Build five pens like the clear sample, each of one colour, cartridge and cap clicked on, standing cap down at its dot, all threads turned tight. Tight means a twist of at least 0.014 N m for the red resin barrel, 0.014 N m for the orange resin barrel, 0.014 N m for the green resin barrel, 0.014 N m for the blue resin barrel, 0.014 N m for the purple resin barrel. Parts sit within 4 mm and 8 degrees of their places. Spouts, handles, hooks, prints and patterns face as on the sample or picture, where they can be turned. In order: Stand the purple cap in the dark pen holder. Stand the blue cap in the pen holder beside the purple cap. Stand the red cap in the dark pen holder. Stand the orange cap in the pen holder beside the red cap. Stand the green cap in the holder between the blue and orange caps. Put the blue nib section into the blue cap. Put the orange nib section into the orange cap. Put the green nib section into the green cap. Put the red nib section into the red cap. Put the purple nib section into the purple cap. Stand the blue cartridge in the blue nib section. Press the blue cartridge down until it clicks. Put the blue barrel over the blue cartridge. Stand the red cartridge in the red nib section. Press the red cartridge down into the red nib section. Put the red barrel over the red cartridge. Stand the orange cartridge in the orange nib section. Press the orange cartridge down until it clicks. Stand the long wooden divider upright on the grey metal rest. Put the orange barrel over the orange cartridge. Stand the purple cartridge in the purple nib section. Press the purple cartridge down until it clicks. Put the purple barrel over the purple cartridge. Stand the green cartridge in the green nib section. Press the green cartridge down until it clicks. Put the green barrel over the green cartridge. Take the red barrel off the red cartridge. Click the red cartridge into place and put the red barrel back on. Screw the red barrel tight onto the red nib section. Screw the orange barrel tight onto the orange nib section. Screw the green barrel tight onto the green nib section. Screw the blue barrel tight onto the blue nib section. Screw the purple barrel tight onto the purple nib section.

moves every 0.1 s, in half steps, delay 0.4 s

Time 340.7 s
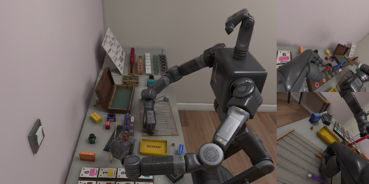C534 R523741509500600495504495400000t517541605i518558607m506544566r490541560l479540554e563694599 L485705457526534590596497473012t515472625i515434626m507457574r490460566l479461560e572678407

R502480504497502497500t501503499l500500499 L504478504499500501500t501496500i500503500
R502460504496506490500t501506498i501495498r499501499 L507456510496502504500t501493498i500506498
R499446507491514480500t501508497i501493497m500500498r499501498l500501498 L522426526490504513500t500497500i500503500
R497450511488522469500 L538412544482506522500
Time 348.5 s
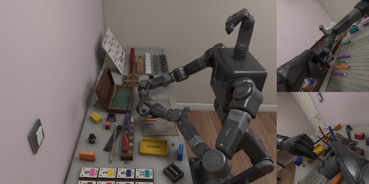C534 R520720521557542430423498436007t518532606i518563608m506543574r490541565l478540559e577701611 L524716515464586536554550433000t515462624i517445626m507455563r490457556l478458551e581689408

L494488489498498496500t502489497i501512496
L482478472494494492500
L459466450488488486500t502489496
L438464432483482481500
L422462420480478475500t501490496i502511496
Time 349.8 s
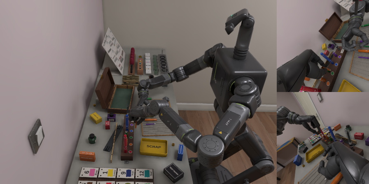C534 R520720521557542430423498436007t518532606i518563608m506543574r490540566l478540559e577701611 L496705485489599506581512443000t516462624i516445626m507456564r490458558l479459553e568664405

Lt501492498i501508498m500499499r500500499l500499499
L501498501499500501500t501496499i501505498m499500500
Li501506498m500500502r500501501l500501501
Lr500501502l501501502
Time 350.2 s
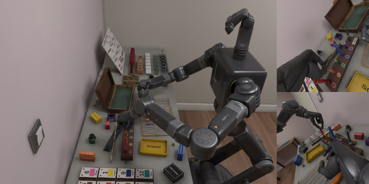C534 R520720521557542430423498436007t518532606i518563608m506543574r490540566l478540559e577701611 L487706475500600497586499449000t516462624i516446626m507456564r490457557l478458552e563661408

Lt500495498m500500502l501501502
L503500500
L501506501501500501500
L503510503506500503500
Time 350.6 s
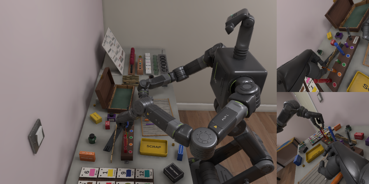C534 R520720521557542430423498436007t518532606i518563608m506543574r490540566l478540559e577701611 L487706475500600497586499449000t516462625i516445626m507456565r490458557l478459552e563661409

L503510503
L501508501
L501506501
L501506501
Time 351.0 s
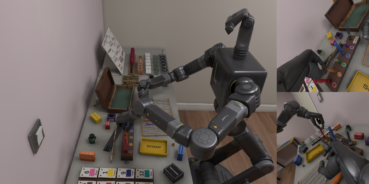C534 R520720521557542430423498436007t518532606i518563608m506543574r490540566l478540559e577701611 L487708476499600498586500449000t516463624i516445626m506455566r490458558l479459553e564662408

L503508500
L503510500t500494499i501507498m500500501r500500501
L503510500t500493498i501508497m500501500r499500500
L503508500t501493498i502510496m500500499r499499499l500500499
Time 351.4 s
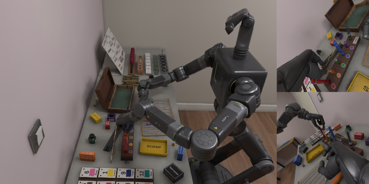C534 R520720521557542430423498436007t518532606i518563608m506543574r490540566l478540559e577701611 L487709476498600499586501449000t516462624i516445626m506455566r490458558l479459553e564663408

L503508500t501492498i502511496m500500498r500499498
Lt501492497i502512495m500499498r500499498l500499498
Lt501491497i502513495m500499498r500499498
Lt501492497i502509497
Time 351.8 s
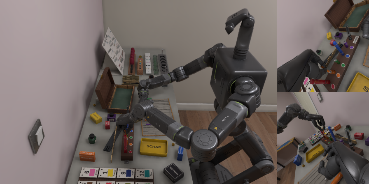C534 R520720521557542430423498436007t518532606i518563608m506543574r490540566l478540559e577701611 L487710476498600499586501449000t515461624i516445626m506456566r490458559l479459553e564664408

Lt501491497m500500499
Li501508497
Li501509496
hold
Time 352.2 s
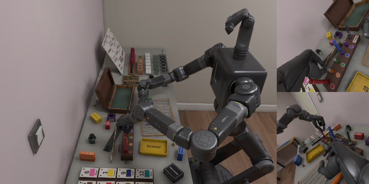C534 R520720521557542430423498436007t518532606i518563608m506543574r490540566l478540559e577701611 L487711476498600499586501449000t515459623i517449624m506455563r490457556l478458551e564664408

hold
Lt501493498i501507498m500500499r500500499l500500499
Lt500499500i499501500m500501500r499500500l501500500
Lm500501502r500501502l501501501
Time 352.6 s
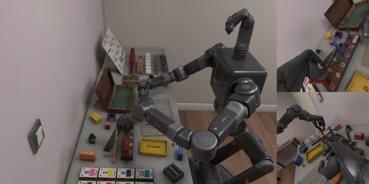C534 R520720521557542430423498436007t518532606i518563608m506543574r490540566l478540559e577701611 L487711476498600499586501449000t515459623i517449625m506455563r490457556l478458551e564664408

Li500502499m500501504r500501503l501501503
Lr500501503
hold
Lt500500499i500499500m500500503r500500502l501500502
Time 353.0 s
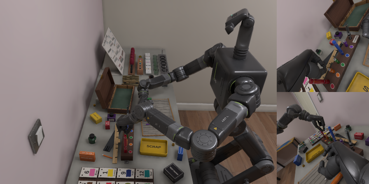C534 R520720521557542430423498436007t518532606i518563608m506543574r490540566l478540559e577701611 L487711476498600499586501449000t515460624i517448625m506456563r490457556l478458551e564664408

Lt500506500i499492501m500500505r500500503l501502503
Lt500511500i498487500m500500506r500502506l500501503
Lt500511501i498488500m500500506
Ll500500502
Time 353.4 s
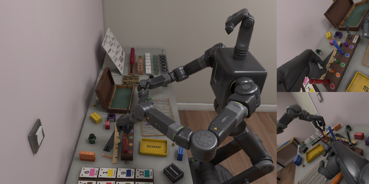C534 R520720521557542430423498436007t518532606i518563608m506543574r490540566l478540559e577701611 L487711476498600499586501449000t515460624i517448625m506456567r490458559l479459554e564664408

Lr500500502
Ll500500502
hold
L503492500
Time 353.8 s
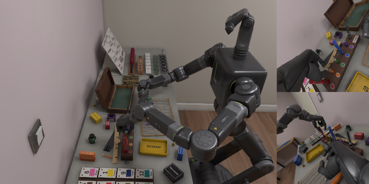C534 R520720521557542430423498436007t518532606i518563608m506543574r490540566l478540559e577701611 L487711476498600499586501449010t515471624i515436625m506456574r490460565l478460557e564664408

L503486500
L501472501l501501501
L501460501
L501464501
L503480500
hold
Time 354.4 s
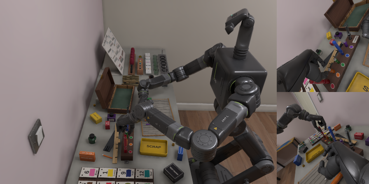C534 R520720521557542430423498436007t518532606i518563608m506543574r490540566l478540559e577701611 L487710476498600499586501449012t515472624i515435625m506456575r490460566l478460559e564663408

Lt500499500
hold
hold
R504498501 L503498503 B501500500
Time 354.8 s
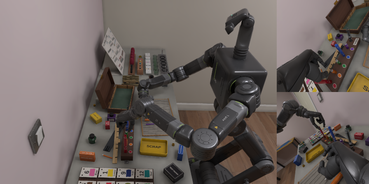C534 R520720521557542430423498436007t518532606i518563608m506543574r490540566l478540559e577701611 L487705476498600499586501449012t515472624i515435625m506456575r490460566l479461560e564662408

R507498504 L506498503 B502501500
R509498505 L509498505 B503502500
R510498504 L510498504 B504503500
R513498504 L514498505 B506503500
R516498507 L517498505 B507503500
R519498510 L517498508 B508504500
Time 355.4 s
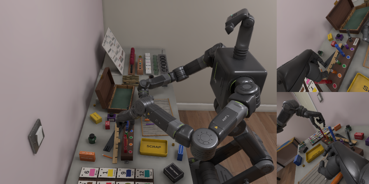C534 R520720522557542430423498436007t518532606i518563608m506543574r490540566l478540559e577701612 L487705476498600499586501449011t515472624i515435625m506456575r490460566l479461560e563662408

R521498509 L520498511 B509504500
R523498508 L524498509 B509505499
R524498509 L526498508 B510505499
R527498512 L527498509 B511506500
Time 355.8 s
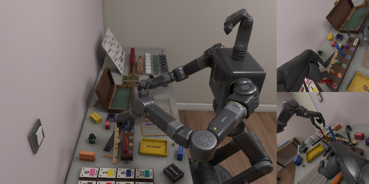C534 R520720521557542430423498436007t518532606i518563608m506543574r490540566l478540559e576701612 L487705476498600499586501449011t515472624i515435625m506456575r490460566l479461560e561662405

R527498512 L527498512 B513506500
R529500514 L529498514e503494494 B513507500
R531498513 L529498514 B514507499
R533498515 L531496513 B514507500
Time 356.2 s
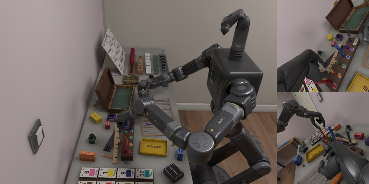C534 R520720521557542430423498436007t518532606i518563608m506543574r490540566l478540559e576701614 L487705476498600499586501449011t515472624i515435625m506456575r490460566l479461560e558662402

R533496515 L536496515 B515507500
R533498515 L536498515 B515508500
R536498515 L536498515 B515508499
R536498515 L536500515 B516508499
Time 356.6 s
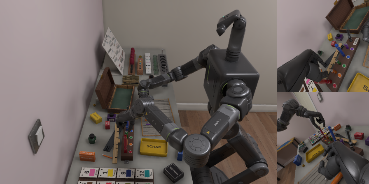C534 R520720521557542430423498436007t518532606i518563608m506543574r490540566l478540559e575702615 L487705476498600499586501449011t515472624i515435625m506456575r490460566l479461560e553662399

R536498515 L536498515 B516508500
R534498516 L536498518 B516508500
R536500515e529488525 L536498518 B516508500
R536500515e527486523 L536498515 B516508500
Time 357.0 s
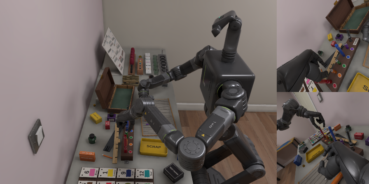C534 R520720521557542430423498436007t518532606i518563608m506543574r490540566l478540559e574701617 L487705476498600499586501449011t515472624i515435625m506456575r490460566l479461560e548662395

R536498515e527488523 L536498515 B516508500
R536498515e529490522 L536500515 B515508499
R534498513 L533500515 B515508499
R534498513 L533498515 B515508500
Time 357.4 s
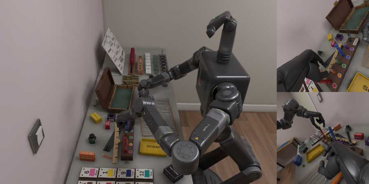C534 R520720521557542430423498436007t518532606i518563608m506543574r490540566l478540559e573699618 L487705476498600499586501449011t515472624i515435625m506456575r490460566l479461560e542663391

R531498513 L531498513 B514507500
R527498512 L530498512 B513507500
R527498512 L529496514 B513506499
R529500511 L526498511 B512506500
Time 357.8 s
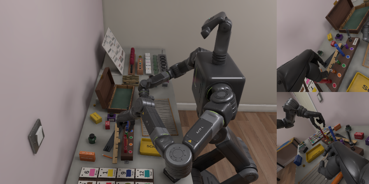C534 R521720521557542429423498436007t518532606i518563608m506543574r490540566l478540559e572697619 L488705476498600499586501449011t515472624i515435625m506456575r490460566l479461560e535664389

R526500511 L524500509 B511505500
R523498511 L523500508 B510505500
R520498508 L521498507 B509505500
R519498507 L517498508 B508505500
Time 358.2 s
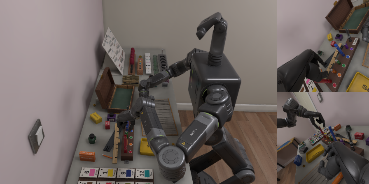C534 R521720521557542429423498436007t518532606i518563608m506543574r490540566l478540559e571695620 L488705476498600499586501449011t515472624i515435625m506456575r490460566l479461560e529665387

R517498505 L516498507 B507504500
R514498505 L514498505 B507503499
R511500505 L511498505 B505502500
R507500504 L509498505 B504502500
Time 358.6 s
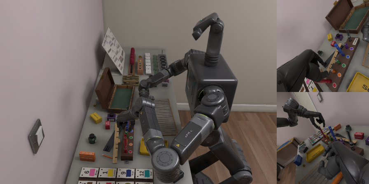C534 R521720521557542429423497436007t518532606i518563608m506543574r490540566l478540559e571693620 L488705475498600499586501449011t515472624i515435625m506456575r490460566l479461560e525665386

R506498503 L507498504
L506498500 B502501500
hold
hold
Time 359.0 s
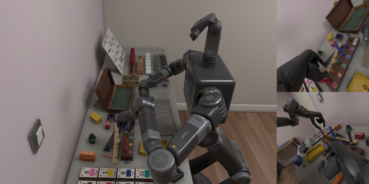C534 R521720521557542429423498436007t518532606i518563608m506543574r490540566l478540559e571692620 L487705475498600499586501449011t515472624i515435625m506456575r490460566l479461560e522666385

hold
hold
Re493490504
Re480474515
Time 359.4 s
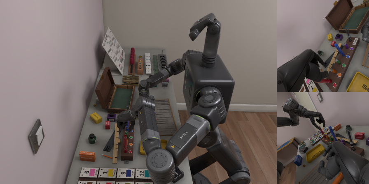C534 R521720521557542429423497436007t518532606i518563608m506543574r490540566l478540559e570691620 L488705475498600499586501449011t515472624i515435625m506456575r490460566l479461560e522666385

Re471460522
Re469458520
Re469458518
Re471462513
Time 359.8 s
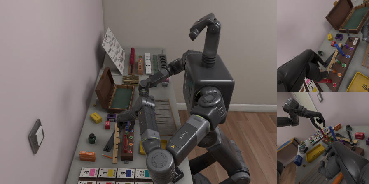C534 R521720521557542429423497436007t518532606i518563608m506543574r490540566l478540559e569689621 L488705475498600499586501449011t515472624i515435625m506456575r490460566l479461560e522666385

Re472464512
R501498499e472466509
Re473466508
Re475468506
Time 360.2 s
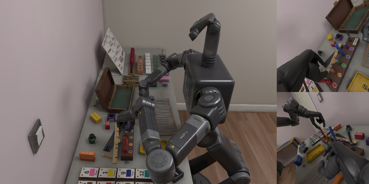C534 R521720521557542429423497436007t518532606i518563608m506543574r490540566l478540559e563681625 L488705475498600499586501449011t515472624i515435625m506456575r490460566l479461560e522666385

Re475470503
Re477474503
hold
hold
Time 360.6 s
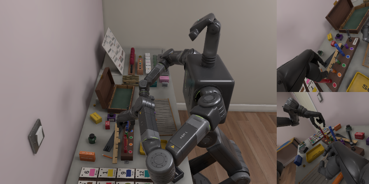C534 R521720521557542429423497436007t518532606i518563608m506543574r490540566l478540559e558674626 L488705475498600499586501449011t515472624i515435625m506456575r490460566l479461560e522666385

hold
R504480498 L510486501503500494500
R507456498501500501500t500503499i500496498m500500499r500500499l501500499 L523476505508500486500
R507420496503498506500t500502500i500498500m500500501r500500501l501499500 L545478510516498471500
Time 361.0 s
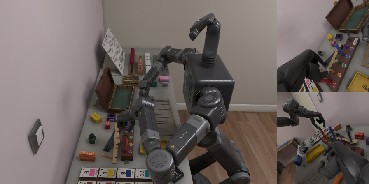C534 R521720521557542429423498436007t518532606i518563608m506543574r490540566l478540559e555671627 L488705475498600499586501449011t515472624i515435625m506456575r490460566l479461560e522666385

R505396489506496508500t500503499i500497499m500501500r500501500 L568490516525498457500
R495382473510492515500t501505498i501495498m500500498r500501498l500500498e476440508 L584506519531498447500
R481382457516490524500t500499500i500499500m500501500r500501500l500500501 L591518521534498441500
R461394437520486534500t500502499i500497499m500500499r500500499l500500499 L592528522535498437500
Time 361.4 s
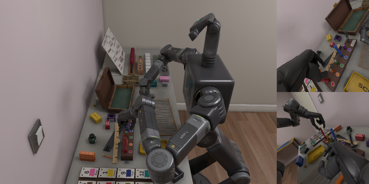C534 R522713521557544430423497436004t518533606i518561607m506543573r490540565l479539559e556667628 L492702477508600504586496449011t515471624i515435625m506456575r490460566l479461560e522665384

R445412422525482541500t499497502i499502502m500500502r500499501l500500501 L592532522535498437500
R430438411528482543500 L590536522534498441500
R420460407531482546500r500500501l500500501e367438411 L582536521531498447500
R417486407531482546500i500501500e379438398 L565530516525498460500
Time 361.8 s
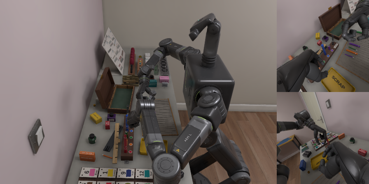C534 R518691514553559439428492431001t518535605i518559607m506544573r490541565l479539559e547656628 L511704482544586526581475447011t515471624i515435625m506456575r490460566l479461560e528669380

R416504408529480547500e393448386 L545520510516498471500
R417524410528482543500e410464386 L524510507508498486500
R419538414526484542500e426476387
R422550422523486539500e441488391 L501498501500500500500
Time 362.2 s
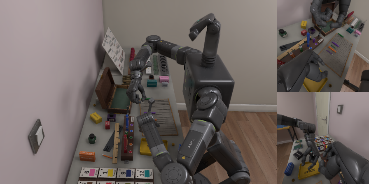C534 R503683497538583459442487420003t517533606i518560608m506543574r490540566l479539559e521645611 L528710487570558542570459441011t515471624i515435625m506456575r490460566l479461560e537676377

R425564428522486538500e451500389
R428576434520486534500
R434584439518488531500
R438598449516490527500
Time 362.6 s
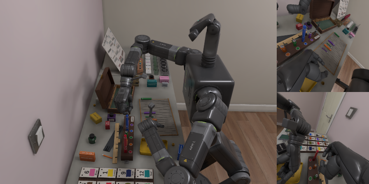C534 R486690480516597480456488411004t517533606i518560608m506543574r490540566l478539560e505639588 L531711488573552544567457440011t515471624i515435625m506456575r490460566l479461560e539678377

R443604456512492522500e486548422
R451610467509494517500
R458612474507496513500
R470600485503498508500
